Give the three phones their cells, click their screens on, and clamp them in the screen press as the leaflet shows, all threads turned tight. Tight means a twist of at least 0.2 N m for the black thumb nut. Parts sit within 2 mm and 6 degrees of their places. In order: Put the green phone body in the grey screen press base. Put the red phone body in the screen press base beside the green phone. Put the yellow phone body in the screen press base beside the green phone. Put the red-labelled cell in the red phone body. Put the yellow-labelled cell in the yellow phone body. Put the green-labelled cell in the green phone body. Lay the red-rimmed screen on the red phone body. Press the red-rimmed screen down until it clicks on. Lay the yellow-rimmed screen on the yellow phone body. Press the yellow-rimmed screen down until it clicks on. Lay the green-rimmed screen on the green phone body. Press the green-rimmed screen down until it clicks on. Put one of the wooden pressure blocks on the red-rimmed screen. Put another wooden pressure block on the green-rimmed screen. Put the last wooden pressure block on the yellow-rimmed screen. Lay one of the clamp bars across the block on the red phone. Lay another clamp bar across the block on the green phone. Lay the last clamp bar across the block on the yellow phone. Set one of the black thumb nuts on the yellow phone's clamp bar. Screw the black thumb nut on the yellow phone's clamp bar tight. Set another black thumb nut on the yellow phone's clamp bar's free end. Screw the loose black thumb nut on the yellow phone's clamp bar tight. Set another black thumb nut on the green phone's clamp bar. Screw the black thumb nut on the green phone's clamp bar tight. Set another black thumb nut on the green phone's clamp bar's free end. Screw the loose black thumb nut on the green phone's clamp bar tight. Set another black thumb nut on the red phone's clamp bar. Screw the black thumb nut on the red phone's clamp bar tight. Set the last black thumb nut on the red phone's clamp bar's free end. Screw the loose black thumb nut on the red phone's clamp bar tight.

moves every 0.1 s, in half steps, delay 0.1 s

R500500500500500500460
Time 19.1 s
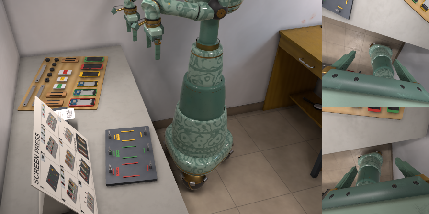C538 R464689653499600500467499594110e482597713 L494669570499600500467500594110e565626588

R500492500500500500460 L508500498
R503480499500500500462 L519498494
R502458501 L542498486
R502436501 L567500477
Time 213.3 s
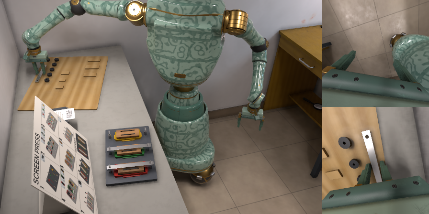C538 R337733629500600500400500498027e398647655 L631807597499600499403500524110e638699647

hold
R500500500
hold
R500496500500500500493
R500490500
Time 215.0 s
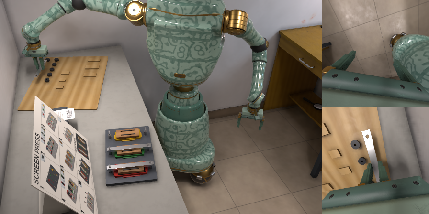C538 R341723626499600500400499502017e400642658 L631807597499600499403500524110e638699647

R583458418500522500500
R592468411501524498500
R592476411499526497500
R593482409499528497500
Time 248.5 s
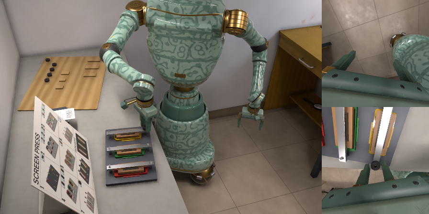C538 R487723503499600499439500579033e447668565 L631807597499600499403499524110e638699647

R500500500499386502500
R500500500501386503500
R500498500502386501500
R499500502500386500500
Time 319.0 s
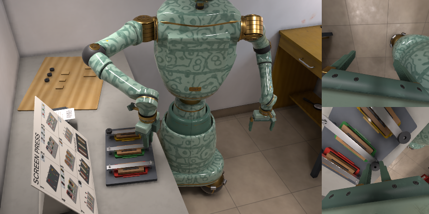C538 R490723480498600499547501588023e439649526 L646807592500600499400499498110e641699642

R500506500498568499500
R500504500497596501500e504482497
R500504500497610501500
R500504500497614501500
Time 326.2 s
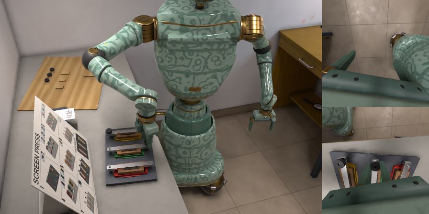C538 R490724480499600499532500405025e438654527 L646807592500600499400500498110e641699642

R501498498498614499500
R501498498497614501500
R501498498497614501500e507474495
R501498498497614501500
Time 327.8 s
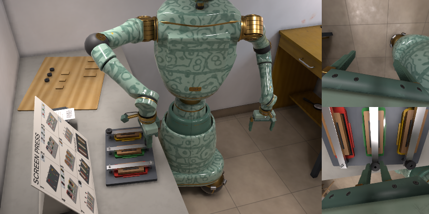C538 R490724480499600500462500593025e443638525 L646807592499600499400499498110e641699642

R498498499500384500500
R500498500500384500500
R502500501502386501500e495518502
R500500500502386501500
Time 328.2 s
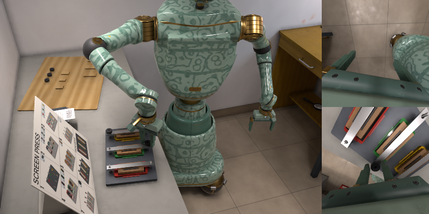C538 R490723479499600499407499537033e440643526 L646807592499600499400499498110e641699642

R500500500502386501500
R499500502503386499500
R500498500501386498500
R500498500500386500500
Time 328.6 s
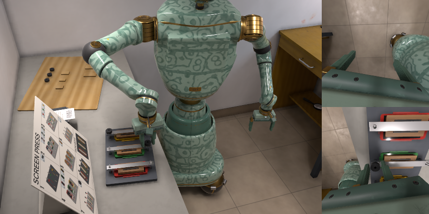C538 R490723480498600499410498456033e439647526 L646807592500600499400500498110e641699642

R499500502500386500500e497514501
R500500500502386501500
R500500500502386501500
R502498501500386500500
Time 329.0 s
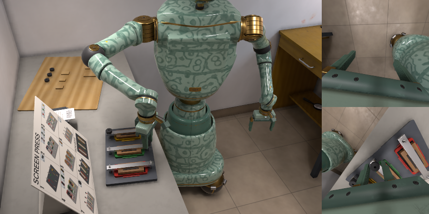C538 R490723480499600499473499404033e438651527 L646807592500600499400499498110e641699642

R501500503501386498500
R500500500502386501500
R498500499502386501500
R500498500500386500500e498512504
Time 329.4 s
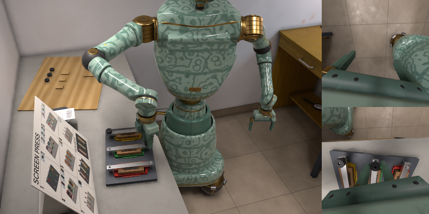C538 R490724480498600499562501422033e438656527 L646807592500600499400500498110e641699642

R500498500501386498500
R500500500500386500500
R500500500500386500500
R500498500500386500500
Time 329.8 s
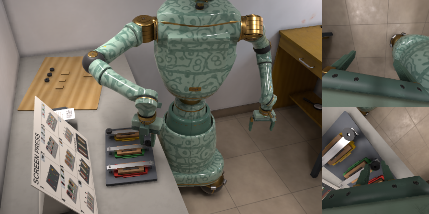C538 R490724479499600499599501484033e437659528 L646807592500600499400499498110e641699642

R499500502502388501500
R499500502502388501500
R500500500502402501489
R502500501500478500500e500498500
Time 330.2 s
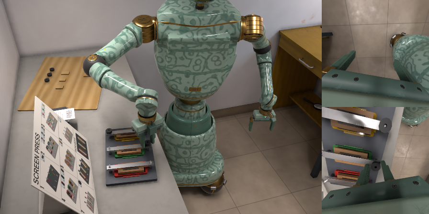C538 R490723480498600499579502562033e437663529 L646807592500600499400499498110e641699642

R498498499498562499500
R498498499498606499496
R498498499500616500500
R500498500499616502500
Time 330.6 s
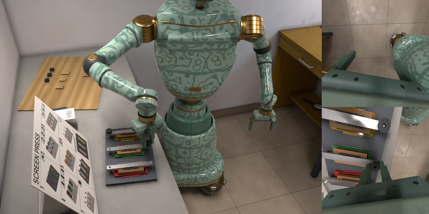C538 R490724480499600499594501533025e437661528 L646807592500600499400499498110e641699642

R500498500497614501500
R500498500497614501500
R500498500500614500500
R500498500500614500500e503476495
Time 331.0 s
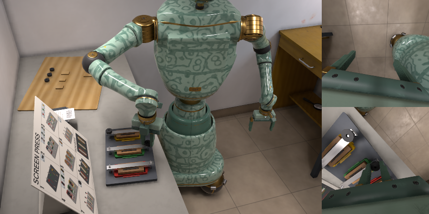C538 R490724480499600499587501451025e437657528 L646807592500600499400499498110e641699642

R500498500497614501500
R500498500497614501500
R500498500498614499500
R500498500498614499500
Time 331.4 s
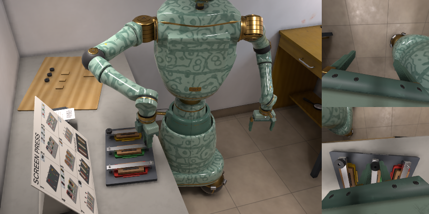C538 R490724480498600499532500405025e438654527 L646807592500600499400499498110e641699642

R501498498498614499500
R501498498499614502500
R501498498499614502500e507474495
R501498498497614501500
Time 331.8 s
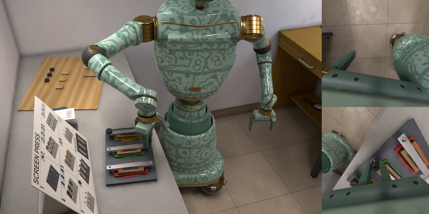C538 R490724480498600500442499418025e439649526 L646807592500600499400500498110e641699642

R501498498497614501500
R500498500498614499500
R500498500498614499500
R500498500497614501500
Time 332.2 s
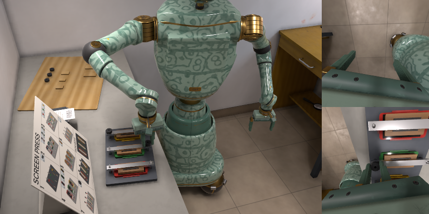C538 R490724480499600499401499488024e440645526 L646807592500600499400499498110e641699642

R500498500497614501500e509474496
R500498500498614499500
R500498500498614499500
R500498500500614500500
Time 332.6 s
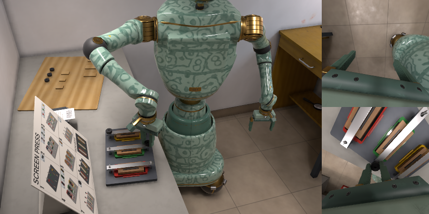C538 R490724480499600499425500566024e442640525 L646807592499600499400499498110e641699642

R500498500499606502500
R500498500499568502500
hold
hold
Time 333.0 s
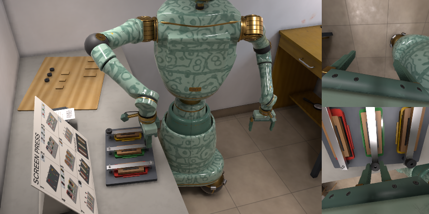C538 R490724480498600500475500597024e443637524 L646807592500600499400499498110e641699642

hold
hold
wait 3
R498496499500454500510
R498496499500408500508e492516502
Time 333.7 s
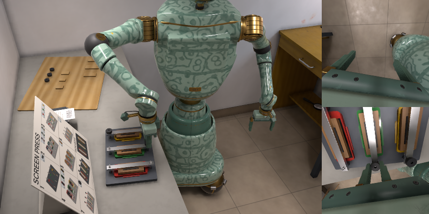C538 R490724480498600499473500596024e443637524 L646807592500600499400499498110e641699642

R500498500501388498500
R500498500501386498500
R500498500500386500500
R500498500502386501500
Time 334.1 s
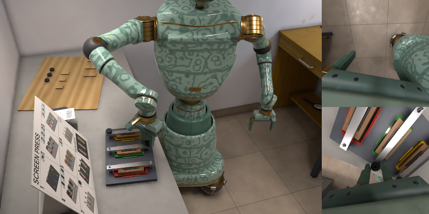C538 R490723479499600499407499537032e440643526 L646807592500600499400499498110e641699642

R499500502502386501500e494514503
R500500500503386499500
R500500500503386499500
R499500502502386501500
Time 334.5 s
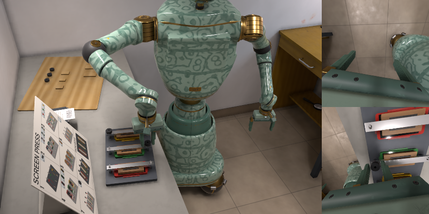C538 R490723479499600499410499456032e439647526 L646807592500600499400499498110e641699642

R499500502500386500500
R502498501500386500500
R500498500500386500500
R500500500502386501500
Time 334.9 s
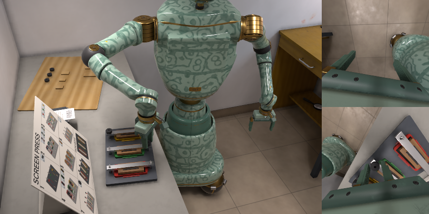C538 R490723480499600499463499407032e438650527 L646807592500600499400499498110e641699642

R499500502502386501500
R500500500500386500500e499512502
R500500500501386498500
R500498500502386501500
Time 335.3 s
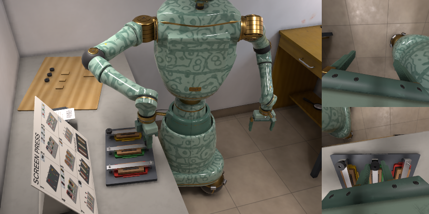C538 R490723479499600499554500416032e438655528 L646807592500600499400499498110e641699642

R500500500502386501500
R500500500500386500500
R499500502500386500500
R499498502502386501500
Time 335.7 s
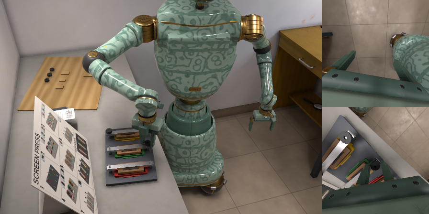C538 R490723479499600499596501473032e437658528 L646807592499600499400499498110e641699642

R500498500502388501500
R500500500501388498500e499512502
R501500503501386498500
R500498500500400500489
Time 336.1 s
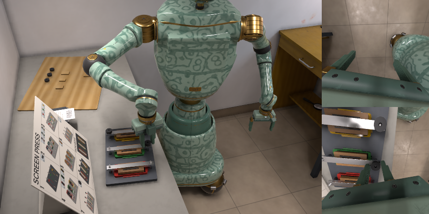C538 R490723480499600499585501553032e437662529 L646807592499600499400499498110e641699642

R500498500500478500500
R500500500500564500500
R498500499500608500500
R498500499499616502500
